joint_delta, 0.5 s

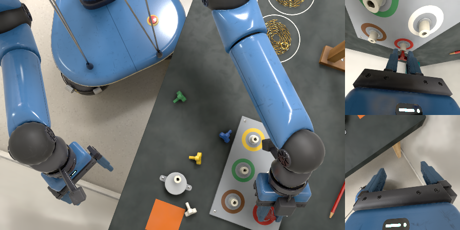R joints 3 11 107 6 -92 156, 582 -215 804, 44 8 -89, 36 -93 9, 94. L joints -3 48 49 16 -65 -26, 811 118 844, 52 -28 -81, 46 89 -1, 26. Torso joints 569. Camera 606 -24 1608, -10 6 -99, 43 90 1

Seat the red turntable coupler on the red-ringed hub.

R500501497500501500500 L500503483502513496490
